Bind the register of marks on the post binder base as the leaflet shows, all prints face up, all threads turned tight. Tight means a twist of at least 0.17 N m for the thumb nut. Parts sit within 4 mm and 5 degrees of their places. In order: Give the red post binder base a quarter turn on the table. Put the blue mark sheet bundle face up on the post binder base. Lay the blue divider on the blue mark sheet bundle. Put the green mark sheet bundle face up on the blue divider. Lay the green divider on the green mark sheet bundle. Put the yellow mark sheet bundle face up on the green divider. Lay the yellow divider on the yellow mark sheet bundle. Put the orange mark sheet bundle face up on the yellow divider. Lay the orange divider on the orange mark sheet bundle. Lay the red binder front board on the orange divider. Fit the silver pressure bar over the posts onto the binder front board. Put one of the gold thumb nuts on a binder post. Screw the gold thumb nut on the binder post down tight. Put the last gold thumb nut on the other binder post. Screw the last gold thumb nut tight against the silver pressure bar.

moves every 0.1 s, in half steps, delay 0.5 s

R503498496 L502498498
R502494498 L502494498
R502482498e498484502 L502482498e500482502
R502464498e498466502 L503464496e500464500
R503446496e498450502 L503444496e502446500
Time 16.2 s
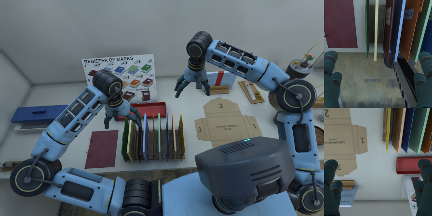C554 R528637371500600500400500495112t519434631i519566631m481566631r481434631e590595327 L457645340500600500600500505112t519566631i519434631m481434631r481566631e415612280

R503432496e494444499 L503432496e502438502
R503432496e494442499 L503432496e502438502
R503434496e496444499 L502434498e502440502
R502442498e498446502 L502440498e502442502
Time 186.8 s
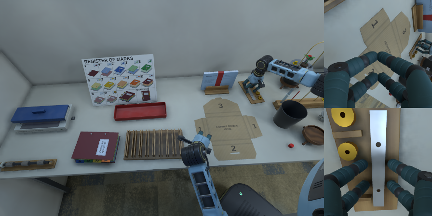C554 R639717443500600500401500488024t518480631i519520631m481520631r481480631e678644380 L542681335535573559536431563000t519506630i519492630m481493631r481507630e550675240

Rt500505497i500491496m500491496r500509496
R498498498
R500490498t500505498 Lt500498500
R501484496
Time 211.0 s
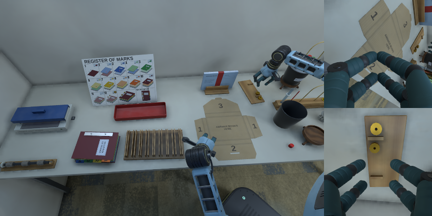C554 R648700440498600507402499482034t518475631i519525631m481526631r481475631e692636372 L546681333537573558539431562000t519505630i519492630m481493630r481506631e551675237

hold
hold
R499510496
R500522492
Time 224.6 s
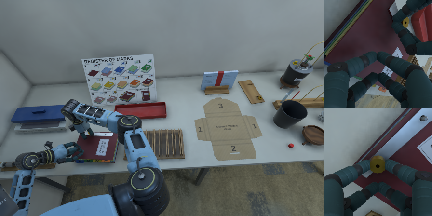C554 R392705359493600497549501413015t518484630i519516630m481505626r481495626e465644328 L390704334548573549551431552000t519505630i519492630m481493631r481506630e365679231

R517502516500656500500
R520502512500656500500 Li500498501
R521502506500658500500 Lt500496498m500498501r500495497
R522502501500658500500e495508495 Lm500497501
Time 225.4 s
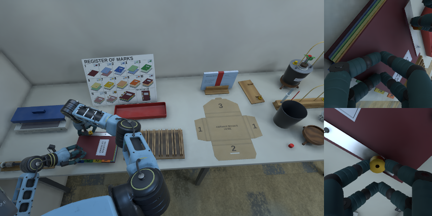C554 R394705365498600508406500467015t518484630i519515630m481505626r481495626e463646326 L389709333548572550551431551000t519508631i519497627m481498628r481510632e365680230

R514502480500656498500 Lt500497499
R509502477500656498500
R505502477500656498500
R499502475500658500500e493516484
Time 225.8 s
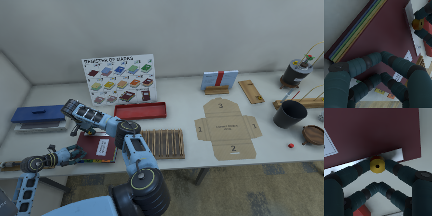C554 R398705365504600507415500552015t518484630i519515630m481505626r481495626e463648325 L389709333548572550551431551000t519509631i519498627m481498627r481510631e365680230

R495502476500656500500
R490502480500656500500 Lm500495502
R486502481500656500500 Lt500497499
R480502486500656500500 Li500494502
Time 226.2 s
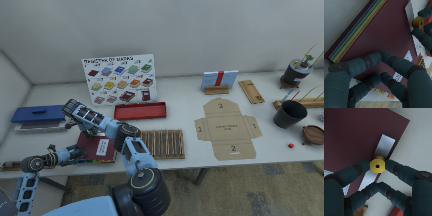C554 R400705362508600501486500599015t518484630i519515630m481505626r481495626e461651322 L390709333548573549551431552000t519509631i519498626m481498627r481510631e365680230

R480502490498656500500t501517493i500472485m500483490r500517490 Lr500496498
R477502493498656500500t500506498i500490496m500494497r500506497 Lt500498499
R478502497498648500500t500499500i500501500m500501500r500499500e486510481
R484502501500608500500t500497500i500503500m500503500r500497500
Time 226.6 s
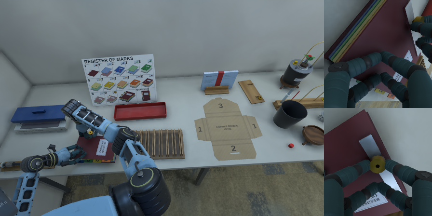C554 R399705358506600494567500574015t518484630i519515630m481505626r481495626e460654320 L390709333548573549551431552000t519509631i519497626m481498627r481510631e365679230

R492502500500562500500t500495500i500504500m500505500r500495500
Rt500492500i500509500m500513502r500487502 Lm500495502
Rt500492500i500509500m500514503r500486503
Rt500496501i500505501m500513504r500487504
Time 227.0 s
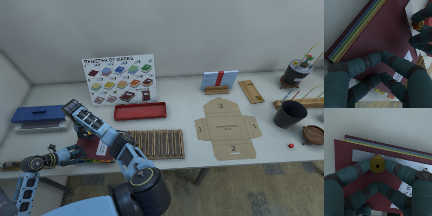C554 R395705356499600492600501496017t518483630i519516630m481506627r481495627e457657316 L390709333548573549551431552000t519509631i519497626m481498627r481510631e365679231

Rr500491503
R504498499500472500500m500505502
R511498498500426500500t500501500
R518500500500384500500m500502500r500498500
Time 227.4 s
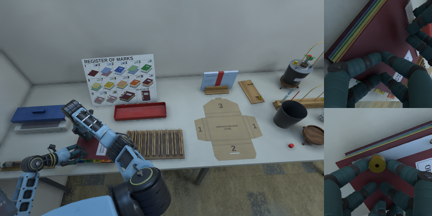C554 R394706356496600492592501460030t518476630i519522630m481514628r481487628e457657315 L390709333548573549551431552000t519509631i519497626m481498626r481510631e365679231

R522500503500360500500
R523500505500350500500
R523500509500348500500
R520500512500346500500e515480526
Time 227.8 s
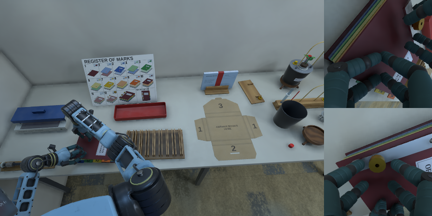C554 R394706356497600492594501466036t518474631i519526631m481524631r481476631e457657315 L390709333548573549551431552000t519509631i519497626m481498626r481510631e365679231

R517500518498346500500e513478525 Le510504500
R512498521498346500500e511476525 Lm500495502
R508500522498346500500e508478520 Lr500497499
R503500523500346500500
